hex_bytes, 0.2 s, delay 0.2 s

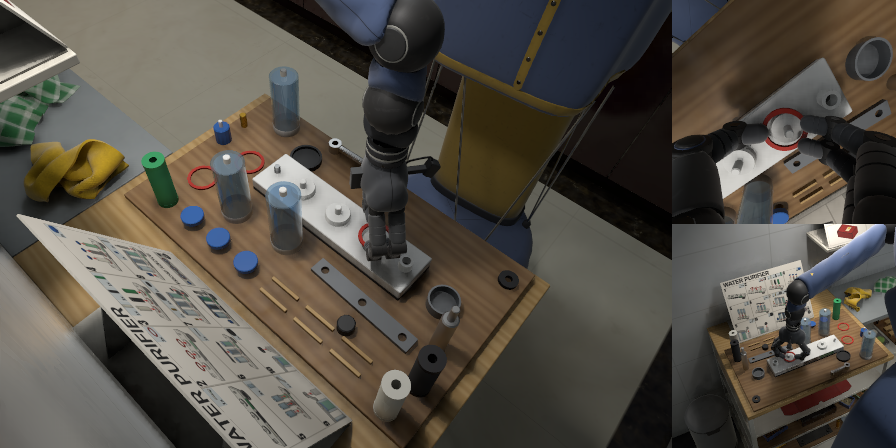R 93 699 474, 1 99 -10, 14 -10 -98, 36, tips 0 -30 159, 15 28 161, -15 28 161. Camera 760, 3 82 58, 100 -4 0

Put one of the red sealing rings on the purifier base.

7F9808819800800801C55800800800800800800800800800
